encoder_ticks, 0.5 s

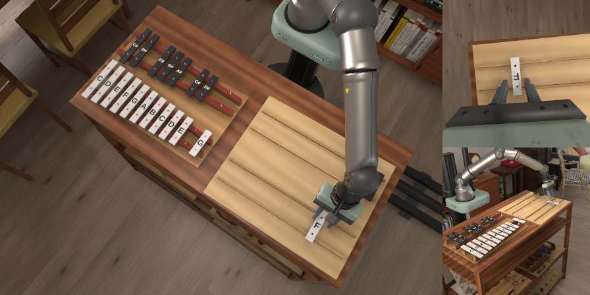R joints -36 52 3 66 -19 47 47, 635 409 928, 34 1 -94, 4 -100 0, 35. Torso joints 522. Base. Camera 904 278 1942, -26 -21 -94, -59 81 -2
1634,2642,2083,2800,1829,2581,2586,35,522,0,0,2048

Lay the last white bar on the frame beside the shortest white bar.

1638,2677,2081,2781,1828,2564,2583,35,522,0,0,2048
